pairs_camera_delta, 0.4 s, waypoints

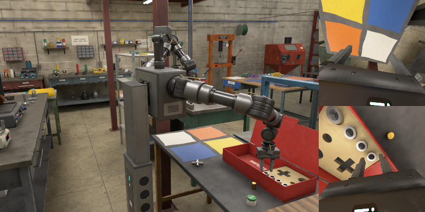R 578 343 1344, 2 97 25, -100 0 7, 40. L 243 -25 1918, 3 97 24, -93 11 -35, 110. Base. Camera 773, -3 -97 -25

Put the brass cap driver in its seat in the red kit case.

R: position x=-39 y=-18 z=-22 rotation rx=+0.3 ry=+9.5 rz=+2.2 | L: position x=+0 y=+0 z=+0 | base forward=+0 left=+0 turn_left=+0.0
